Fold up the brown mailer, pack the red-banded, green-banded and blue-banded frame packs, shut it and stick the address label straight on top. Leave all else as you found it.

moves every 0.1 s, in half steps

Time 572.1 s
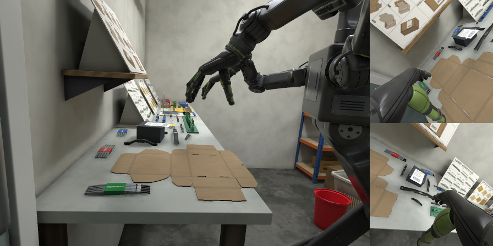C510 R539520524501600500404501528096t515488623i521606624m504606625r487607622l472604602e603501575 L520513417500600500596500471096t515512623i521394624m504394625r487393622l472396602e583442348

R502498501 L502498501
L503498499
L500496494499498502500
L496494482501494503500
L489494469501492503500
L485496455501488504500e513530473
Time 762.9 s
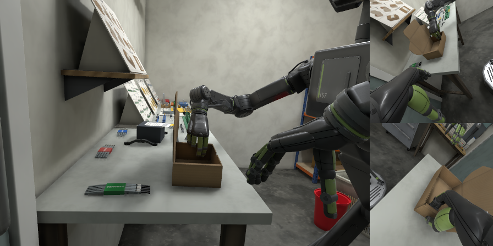C510 R518565451497600507500507400004t516537623i523556624m506556623r489543556l478542551e570528521 L546542338497600506558506419096t515512623i521394624m504394625r488393622l473398604e632500302

Rt501518493
hold
R501498503500500500500
hold
hold
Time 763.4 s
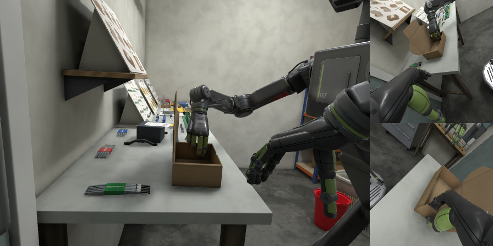C510 R518565451497600507500507400004t516537623i523556624m506556623r489543556l478542551e570528521 L546542338497600506559506419096t515512623i521394624m504394625r488393622l473398604e632500302

hold
hold
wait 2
R502498501t500510497i499495499m500496499
R503498499t500501500i500499500m500499500
Rt500498500i500502500m500502500
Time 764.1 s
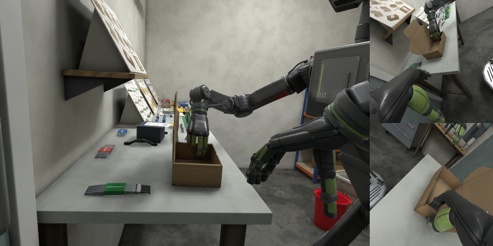C510 R518565451497600507500507400006t515535624i522556624m506556623r489543556l478542551e570528521 L546542338497600506558506419096t515512623i521394624m504394625r488393622l473398604e632500302

Rt500497500i500504500m500504500
Rt500491500i500511501m500511501r500499502l500499501
R502498501t500480500i501519501m500518502r500498503l501498503
Rt500484500i501515501r501497504l501498506
R501494503t500491500r500499506l500500504
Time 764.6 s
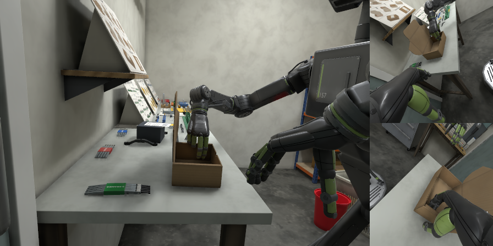C510 R518565450497600507500507400041t515518624i523574625m506574625r490541559l478540554e570528521 L546542338497600506558506419096t515512623i521394624m504394625r488393622l473398604e632500302

R501476503m500503500l500500502
R501458503498504499500i500501500r500500504l500500502
R499452502494516498500
R496456505493526496500r500500502
R496460505492532493500l501500501
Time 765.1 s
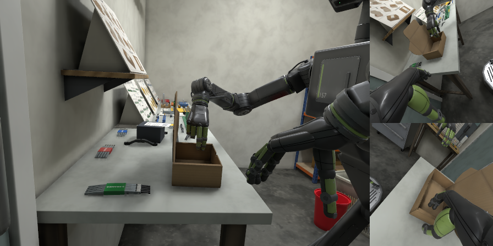C510 R518556450499600505490505401046t515516624i523577625m506577625r490540565l478540558e569526523 L546542338497600506558506419096t515512623i521394624m504394625r488393622l473398604e632500302

R496460505492536493500
R499466508492538493500
R501468511493538496500l500499501
R506474513494538500500
R510480516493538502500
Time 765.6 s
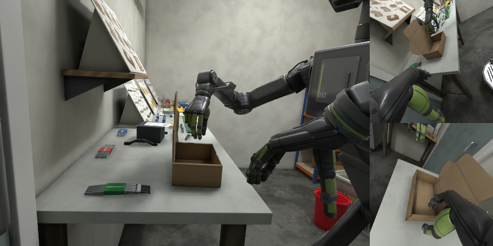C510 R517547452504600497456499410046t515516624i523577625m506577625r490540566l478539559e572526528 L546542338497600506558506419096t515512623i521394624m504394625r488393622l473398604e632500302

R515486520495536503500
R516488522497536503500
R518490523496538505500
R518490521496538505500
R518490521496538505500
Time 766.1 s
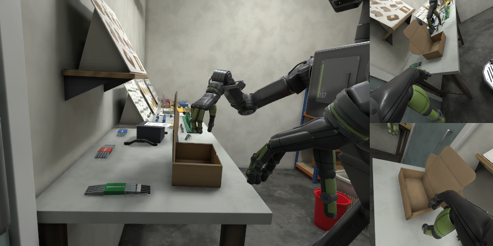C510 R521544457498600493428494431046t515516624i523577625m506577625r490540566l478539559e579527535 L546542338497600506558506419096t515512623i521394624m504394625r488393622l473398604e632500302

R518492523498538506500
R516494522499538504500
R517494518499538504500
R518496516501538504500
R516498516501538504500
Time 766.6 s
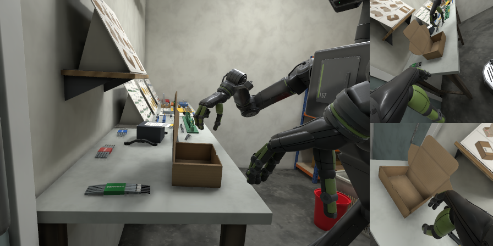C510 R525543462491599493408489462046t515516624i523577625m506577625r490540566l478539559e583530537 L546542338497600506558506419096t515512623i521394624m504394625r488393622l473398604e632500302

R516500514501538504500
R516502514501538503500
R515502511501538503500
R513502511503534503500
R510500508503522503500
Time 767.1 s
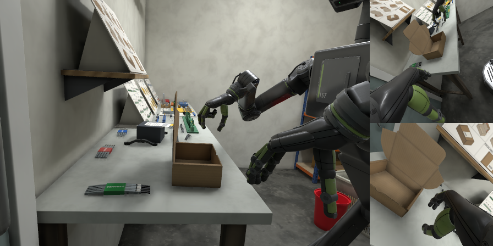C510 R529544465486599498401486496046t515516624i523577625m506577625r490540566l478539559e582534532 L546542338497600506559506419096t515512623i521394624m504394625r488393622l473398604e632500302

hold
hold
hold
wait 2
R503498503
R504496506
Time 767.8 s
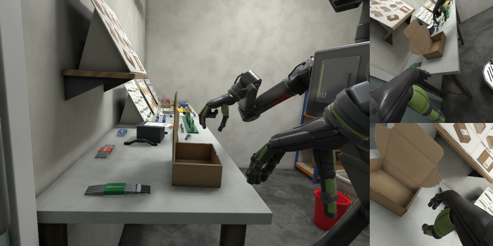C510 R529544466486599500401486499046t515516624i523577625m506577625r490540566l478539559e582535531 L546542338497600506558506419096t515512623i521394624m504394625r488393622l473398604e632500302

R504496506
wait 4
Ri500502500
Rt500495501i500508501m500504501r500500503l501500501
Rt500485501i499518501m499513501r500499521l501497511
Rt500477500i498520500m498522501r497522548l499507536
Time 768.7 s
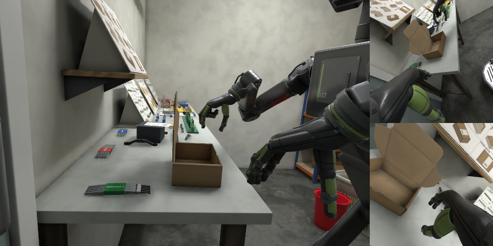C510 R529543466486599500401486499060t515510625i523587627m506582626r490539573l479537563e582534531 L546542338497600506558506419096t515512623i521394624m504394625r488393622l473398604e632500302

Rt500478497i498517498m498523499r497553551l494538546
Ri498511498m499516499r497564529l491565528
Rr501539506l494552506
Rt500499500r501517498l499526494
Rt501499500i500501500r500507499l501510495
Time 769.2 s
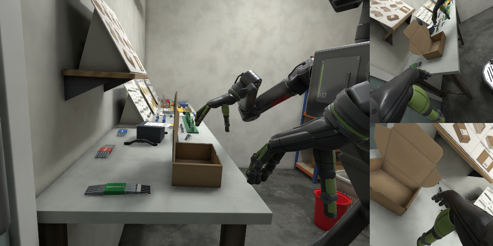C510 R529543466486599500401486499096t515488623i521606624m504606625r488602622l471599605e582534531 L546542338497600506558506419096t515512623i521394624m504394625r488393622l473398604e632500302

Rt500499500r500505499
hold
Rt499500500
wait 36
B501499500
B508494500
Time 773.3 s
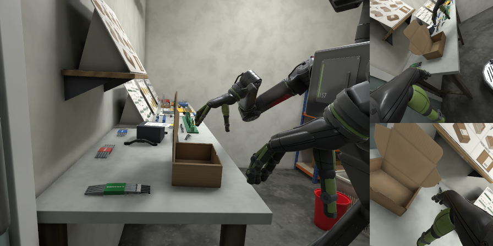C510 R529543466485599500401485499096t515487623i521605624m504606625r488607621l472605602e582534532 L546542338497600506558506419096t515512623i521394624m504394625r488393622l473398604e632500302

B518485500
B529477500
B538470499
B544465499
B547461500
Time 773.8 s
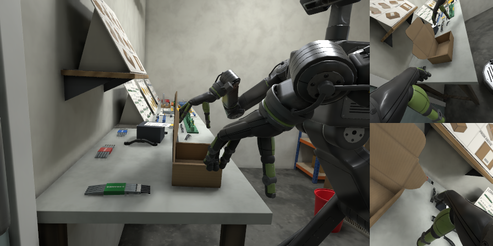C510 R509543481486599500401486499096t515487623i521605624m504606625r488607621l472605602e565534544 L526542353497600506558506419096t515512623i521394624m504394625r488393622l473398604e614501314

B547462500
B544465499
B537471499
B528477500
B517486500
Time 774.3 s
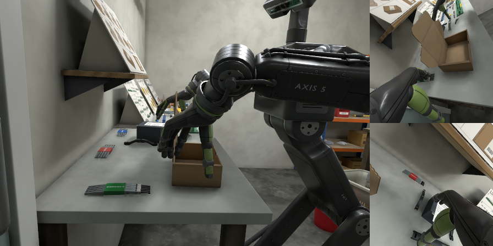C510 R488544496486599500401486499096t515487623i521605624m504606625r488607621l472605602e542534560 L504542368498600506558506419096t515512623i521394624m504394625r488393622l473398604e592499330

B507495500
hold
hold
hold
hold
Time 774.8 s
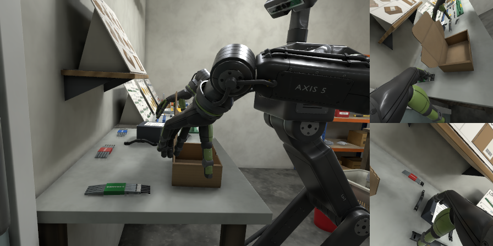C510 R488543495485599500401485499096t515487623i521605624m504606625r488607621l472605602e541535561 L504542367497600506558507419096t515512623i521394624m504394625r488393622l473398604e590500331

hold
hold
hold
hold
hold
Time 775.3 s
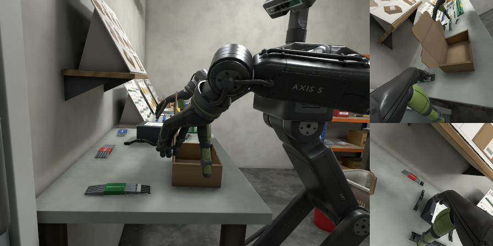C510 R488543496486599500401486499096t515487623i521605624m504606625r488607621l472605602e541535561 L504542368497600506558506419096t515512623i521394624m504394625r488393622l473398604e590500331

hold
hold
hold
hold
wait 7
R460508489500498506500t500505501i500496501m500495500r500495500l500497502 L468502496499510504500t500492501i500506501m500505500r500505500l500505503
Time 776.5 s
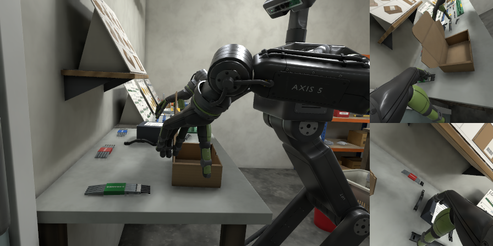C510 R488543496486599500401486499096t515487623i521605624m504606625r488607621l472605602e541534561 L504542368497600506558506419096t515512623i521394624m504394625r488393622l473398604e590500331

R418518475499494510500t500512502i500488501m500488500r500487500l500491505 L436506489498520506500t500484501i500516501m500512500r500512500l500511505
R399524467498494512500t500513501i500489500m500488500r500488500 L418510492498524506500t500485501m500512500r500511500l500510504
R405524462498494512500t500513500i500492499m500488500r500488500l500491504 L422510495496522505500t500493500i500510500m500512500r500511500l500505502
R416526453499496508500t500501500i500503500m499500500r500496500l500495502 L430512506496522507500t500496500m500505500r500504500
R428526444500498506500t500511500i500495500m500495499r500496500l500495502 L441516518496520507500m500505500r500504500
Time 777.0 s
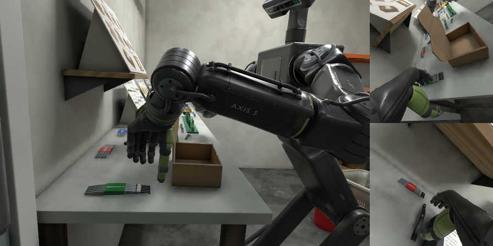C510 R463550486478598499403478495074t515503625i521593626m504591626r488590621l472593608e534536551 L484545366493600505541507409070t515496624i521412625m504410625r488408622l473411609e567516341

R437528437t500503500i500496500m500496500e467498434 L449522532496518507500t500493500i500503500m501500500r500504500
R438532433i500498499 L451526539496516507500t500499500i499500500m501500500
R437532437t500503500i500499500 L455528542498514506500i500499500m500501500
R437530443498500499500t501516499i500493500m500496500 L461528542499512504500i500499500
R437526454499500496500t500499500i500498500m499500500 L465526541497512503500
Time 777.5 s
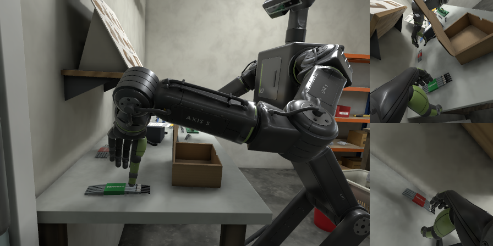C510 R445559469477597499403477494059t515513625i521587626m504587625r488588621l472590609e526534532 L470553376489599504526507404066t515493624i521412625m504412625r488412622l473410609e552519351

R438522465500500494500m500501500 L470526541495510503500
R436522470499498491500 L472526541496510501500
R441520474499500491500 L472526539498510499500
R467510485499500496500 L472524539498510499500
R491500495t500499500 L475524538497510501500
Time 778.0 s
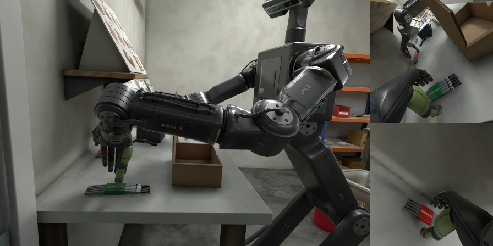C510 R430565462485599499401485494065t515507625i521587625m504587625r488588621l472590609e519526516 L462561386490599503517504401066t515493624i521413625m504412625r488412622l473410609e541520361

L486512525497506501500
hold
hold
hold
hold
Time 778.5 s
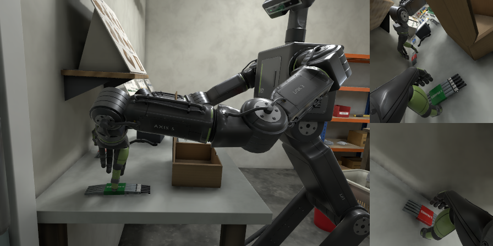C510 R430565462484599499401484494066t515507625i521587625m504587625r488588621l472590609e519526516 L460563389489599502514503401066t515493624i521413625m504412625r488412622l473410609e539520364

L501498503
R498502499 L501504503
R491510495501500498500 L501516503
R489514494499500496500 L503526503
R494512498501500492500 L504528501
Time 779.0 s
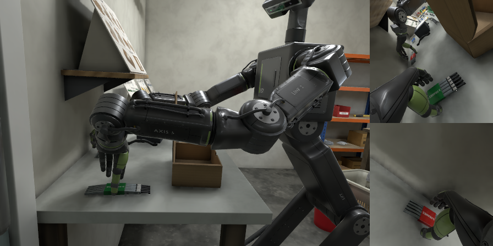C510 R428567461486599499401486494066t515507625i521587625m504587625r488588621l472590609e519525512 L459566389489599502514504401066t515493624i521413625m504412625r488412622l473410609e539521365

R497510501500500487500 L504520501
R499510502501500485500e487468475 L503508503
R501508503502500488500e487472481
R501506503
hold
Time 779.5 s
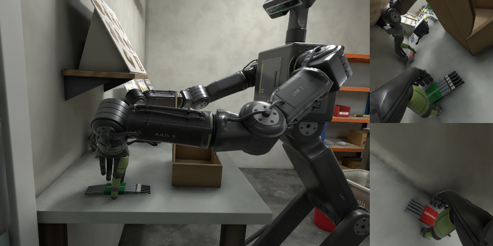C510 R428569460497600500400497494065t515507625i521587625m504587625r488588621l472590609e516519508 L459568389489599501514503401067t515494624i521413625m504412625r488412622l473410609e539522366

hold
Rt500504500i500495500m500495500r500495500l500496500 Lt500494500i500505500m500505500r500504500l500504500
hold
Ri500495500m500495500r500495500l500496500 Li500505500m500505500r500504500l500504500
Rt500504500i500495500m500495500r500495500l500495500 Lt500494500i500505500m500505500r500505500l500505500
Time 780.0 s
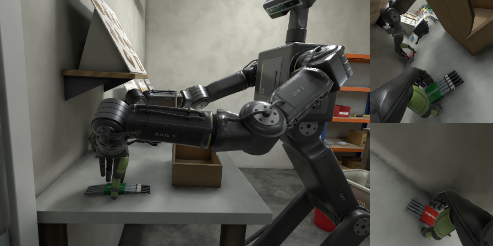C510 R428569460497600500400497494058t515508625i521582625m504582626r488583621l472585609e516519508 L459568388489599501514502401059t514493624i521418625m504418625r488417622l473415609e539522366

Rt500504500i500495500m500495500r500495500l500495500 Lt500494500i500505500m500505500r500505500l500505500
Ri500495500m500495500r500495500l500495500 Li500505500m500505500r500505500l500504500
Rt500505500i500495500m500495500r500495500l500495500 Lt501498501i500505500m500505500r500505500l500504500
Ri500495500m500495500r500495500l500495500 Li500505500m500505500r500505500l500505500
Ri500495500m500494500r500495500l500495500 Li500505500m500505500r500505500
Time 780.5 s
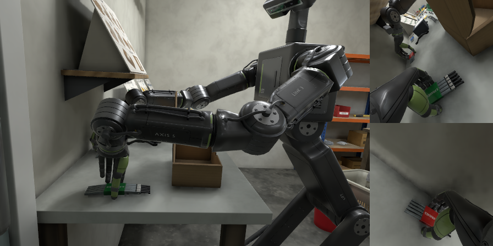C510 R428569460497600500400497494050t515509624i520574625m504574626r488575621l472576609e516519508 L459568389489599501514503401052t515493625i521426626m504426625r488425622l473424609e538522366

Rt500506500i501495500m500494500r500495500l500495500 Lt500499500i500506500m500505500r500506500l500504500
Ri501495500m500494500r500495500l500495500 Lt500499500i500506500m500505500r500506500l500505500
Rt500506500i500495500m500494500r500495500l500495500 Lt500499500i500506500m500505500r500506500
Rt500507500i500495500m500494500r500495500l500495500 Li500507500m500505500r500506500l500505500
Rt500503500i500495500m500499499r500495500l500495500 Li500508500m500506500r500506500l500505500
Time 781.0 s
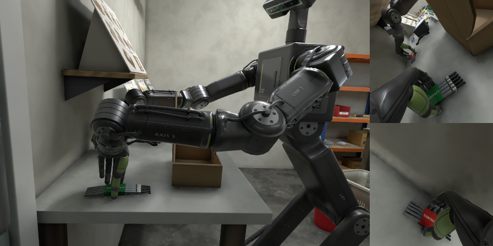C510 R428569460497600500400497494041t515510625i521566626m504566626r488567622l472568609e516519508 L459568389489599502514504401048t515495624i521430626m504433626r488435622l473430609e538522366

Rt500504500i500499500m500498499r500493500l501494500 Li500509499m500506500r500506500l500505500
Rt501512499i500497499m500497499r500499500 Li500510499m500506500r500506500l500505500
Rt501521498i499493498m500495499r500498499 Li500510499m500506500r500506500l500505500
Rt501526496i499491497m500494498r500497499l500499500 Lt500497500i500503499m500501499l500506500
Rt501524496r500497499 Lt500488499i500505498m500502498l500506500
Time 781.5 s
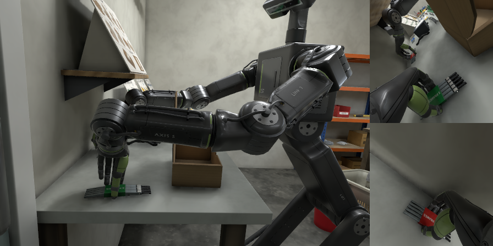C510 R428569461497600500400497494039t515512624i521566625m504566626r487565622l473563609e516519508 L459568389489599503514504401041t515495624i521438626m504439626r488442622l472439609e538522366

Rt501525496i500488497m500492498l500498500 Lt501479499i500508497m500503498r500503499
Lt501474498i500511497m500505498r500504498
Lt501475498
Rt500525496 Lt501474497i499514496m500508498l500503500
hold
Lr500502499
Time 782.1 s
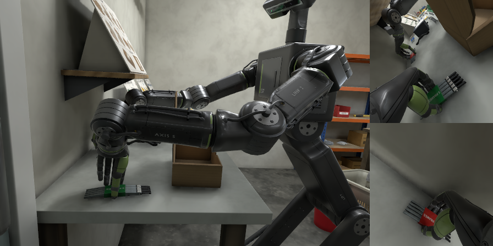C510 R428569461497600500400497494038t515512624i521565626m504565626r487565622l473561609e516519508 L459568389489599502514504401038t515492625i521438626m504439626r487442622l472444609e539522366

R501498503499500504500 L504504499
R509476505497500514500 L503486497
R518448508497500528500 L504466493
R540430520498500533500 L511448487
R558428534499500529500m500491496 L522446478500496500500
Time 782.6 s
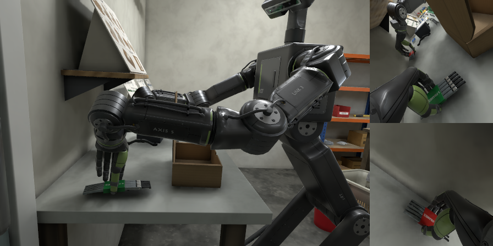C510 R431561462480598499402480494038t515512624i521566626m504566626r487564621l473561609e519526520 L460563387489599502514503401038t515492625i521438626m504439626r487443621l472445609e539520363

R566434543499500523500 L536450461502494501500e528484459
R568442550499500516500 L545456447504492501500
R568454556 L549460442504492501500
R568466562e523502571 L548460444503492499500
R568470567500500494500 L549458442503492499500
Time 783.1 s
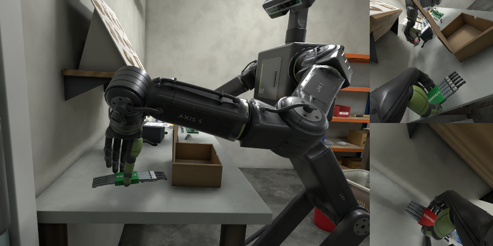C510 R449547475468595498406468494038t515512624i521566626m503566626r488564621l473561609e526531541 L471551373489599503521506402038t515492625i521438626m504439626r487443621l472445609e551517351

R570472568501500492500 L545460446502492501500
R576478557501502492500 L531476470t500475496m501509496r501500500
R584484545501502490500 L511490491
R594492529501504485500e521502532
R601498514501506485500t499525496m501491496r500499500e515504518
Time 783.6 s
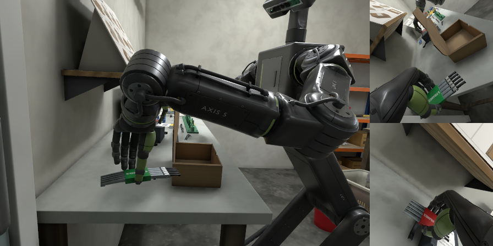C510 R471542488476597498403476496038t515512624i521566626m503566626r488564621l473561609e534532556 L477546365488599504524507403038t515492624i521438626m504439626r488443621l472445609e557515346

R606502505501506485500e513510506
R608502500501504484500
R602504483501504484500
R590504463501504485500e482514454
R578506448500502487500e448462466
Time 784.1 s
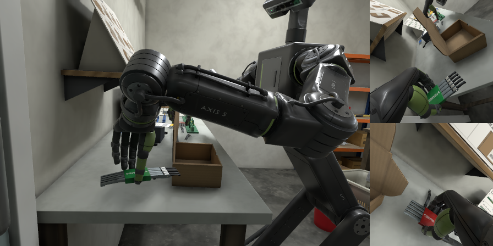C510 R498544485488599499401488500038t514512624i521565626m504566626r487565622l473561609e535536552 L477546365488599504524507403038t515492624i521438626m504439626r488443621l472445609e557515346

R565504444499500489500e418404479 Lt501475497r500499500
R554506440501502492500e411386462
R543506426500502494500e422402424 L503496503
R530502409501500496500e437428397
R519500399e456446386
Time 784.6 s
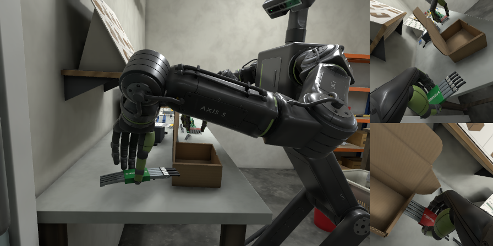C510 R512546465494600500400494501038t514512624i521565626m504566626r487565622l473561609e515513536 L477546365488599504524507403038t515492624i521438626m504439626r488442621l472445609e557516346

R512500392e469446384
R512502394e481440386
R511502396e490436391
R509500398499498502500e502456398
R507504403e513486410
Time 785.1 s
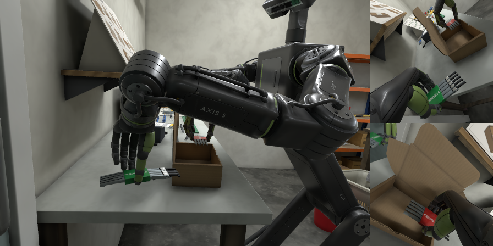C510 R514547436494600501400494500038t514512624i521565626m504566626r487565622l473561609e511498505 L477546365488599504524507403038t515492624i521438626m504439626r488442621l472445609e557516346

R504518419e518506428 Li500515495m500510496r499499501
R497538444499500497500t501524496m500490496e520534452
R486558472497500497500e517562487
R483568494497500497500e516576508 Lr500501500
R485560506499500497500e516570514
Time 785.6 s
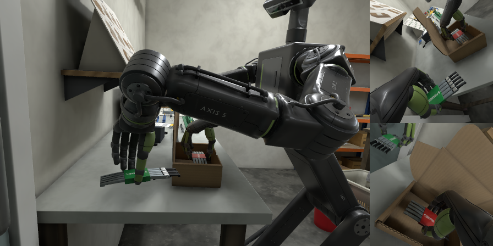C510 R512559422496600500400496500038t514512624i521565626m504566626r487565622l473561609e515509495 L477546365488599504524507403038t515492624i522438626m504439626r487441622l472445609e557516346

R492546506e518558510
R497536503e516548508
R499524502e515540505
R501510503e508520501
hold
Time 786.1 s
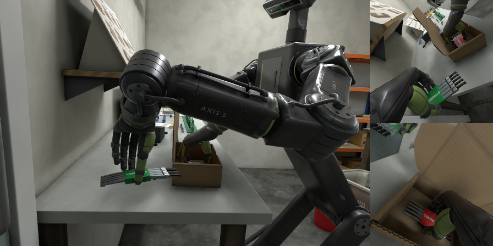C510 R510568422496600500400496500038t514512624i521565626m504566626r487565621l473561609e519520497 L477546365488599504524507403038t515492624i522438626m504439626r487442622l472445609e557516346

hold
R501500503
hold
hold
L503496503
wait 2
R504498501t501520497i499490497m501492497r500499500 L501496503
R506500502t500508500i500496499m500497499r500499500
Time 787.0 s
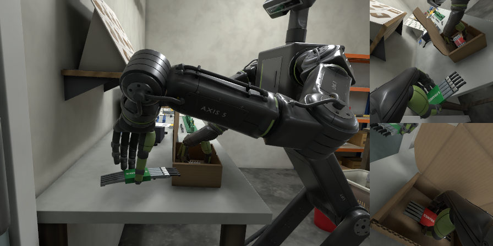C510 R511568422496600500400496500039t515512624i521566626m504566626r487565621l473561609e519520497 L477546365488599504524507403038t515492624i522438626m504439626r487442622l472445609e557516346

Rt500499500i500501500m500501500r500501500l500501500
Rt500497500i500503500m500503500r500503500l500503500
Rt500496500i500505500m500505500r500505500l500506500
R503498503t500487499i500521499m500516499r500522500l500520501
R506486502t501486499i500519499m500517499r500520500l499522500
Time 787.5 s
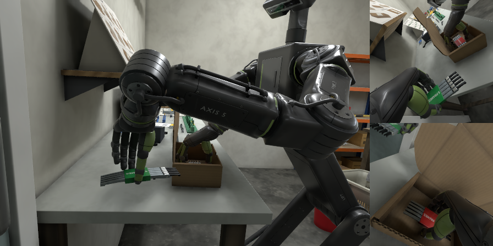C510 R511568422497600500400497500062t515502624i521580626m504578626r487580622l472576611e519520497 L477546365488599504524507403038t515492624i522438626m504439626r487442622l472445609e557516346

R508472503i500512499m500513499r500513500l500516500 L509496503500498500500
R506452502t500503500i500502500m500505500l501506499 L539494504500488500500
R507436504t500510500l501504499 L571492507498478499500t502475497i498515495m501510495r501501500
R511430516e484462503 L590490509498474499500
R519432532t500505500e477446511 L591492511498474499500
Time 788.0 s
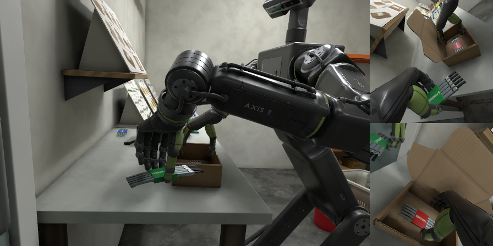C510 R513554424496600500400496500065t515506624i521586625m504586625r487587622l473589609e517514497 L492545366488599501539506408038t515492624i521438626m505439626r488442622l472445609e574514338

R518444552e471434530 L581492510498476499500
R517454569e472430541 L575492510498476499500
R511468582e472426560 L568490516500480500500
R503482594e477430575 L561492525500482500500e549324491
R495492604e486452592 L555494531501482498500e524350510
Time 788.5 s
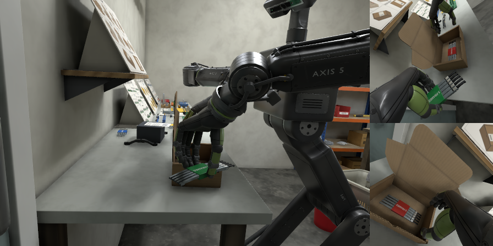C510 R516545445496600500400496500064t515507624i521586625m504586625r487587622l473589609e510496512 L511544370489599497557504418038t516492624i521438626m505439626r488442622l472445609e596482330

R493498611e497480604 L544494538501482496500
R489498614e508492616 L534498556502486494500
R487496616e519490628 L520496572503490497500
R480496611502498501500e532484626 L509496581506494496500
R466496609501498504500e546480633 L503498585506494496500e454498504
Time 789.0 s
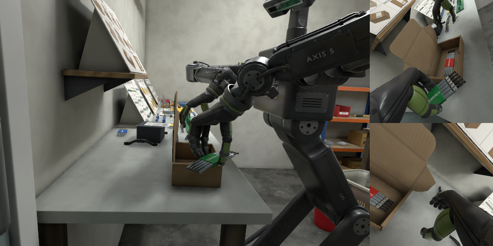C510 R511544475496600500400496499064t515507624i521586625m504586625r487587622l473589609e513491545 L517544388494600500565504424038t516492624i521438626m505439626r488442622l472445609e595467332

R455492603500498506500 L501498587504494495500e434470514
R446488600500496506500 L500494589504494495500e417440527
R441492596499496508500 L501496578506496496500e425448530
R436490597501498509500 L502498545e458474518
R439490596501498509500
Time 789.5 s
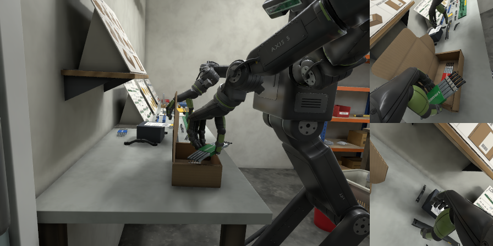C510 R495542502489599500401489496064t515507624i521586625m504586625r487587622l473589609e534487577 L518544406498600502568503427038t516492624i521438626m505439626r488442622l472445609e577457338

R439488594499496510500
R438490591499496510500
R433494589501496511500
R428500584501496511500
R425506574498494512500 Lt500474497
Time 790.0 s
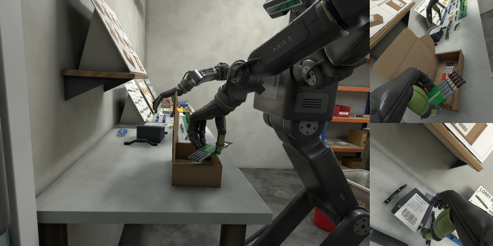C510 R476542526480598499402480492064t515507624i521586625m504586625r487587622l473589609e554488590 L518544405498600503568504427038t516492624i521438626m505439626r488442622l472445609e578457338

R423508567498494512500
R421508567498494512500
R422510558498494512500e489498496
R422518544
R422524527500498500500
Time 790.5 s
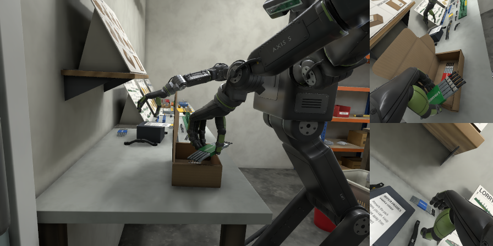C510 R454546541472596496405472487064t515507624i521586625m504586625r487587622l473589609e553488590 L518544405498600503568503427038t515492624i521438626m505439626r488442622l472445609e578457338

R425536505502498494500
R425540490503498491500
R427544484502500488500
R429544485502500488500
R440540484502500488500e433506436
